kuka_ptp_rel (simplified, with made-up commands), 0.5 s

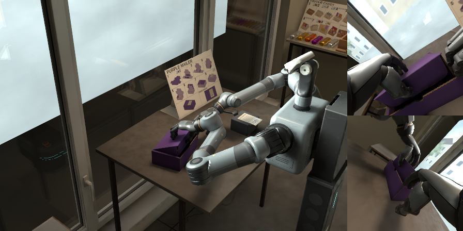R joints 61 67 -74 118 95 -17 -19, 538 -13 79, 15 39 -91, 30 86 42, 62, tips 17 7 124, 27 86 125, 6 86 124, -16 86 121. L joints 47 63 -64 131 12 -87 93, 558 146 122, 31 7 -95, -92 -21 -32, 48, tips 17 -14 123, 26 -77 125, 6 -79 124, -15 -75 121. Torso joints 584. Camera -403 1477 1263, 51 -68 -53, -80 -60 0

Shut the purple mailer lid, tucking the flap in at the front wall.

R: PTP_REL {A1 -0.03, A2 0.02, A3 0.01, A4 0.01, A5 0.04, A6 0.01, A7 -0.05}
R: GRIP(60.1)
L: PTP_REL {A1 -0.59, A2 -0.15, A3 -0.81, A4 0.04, A5 -2.37, A6 0.04, A7 0.78}
L: GRIP(32.9)
L: SET_thumb({thumb_x 0.0, thumb_y 1.2, thumb_z 0.7})
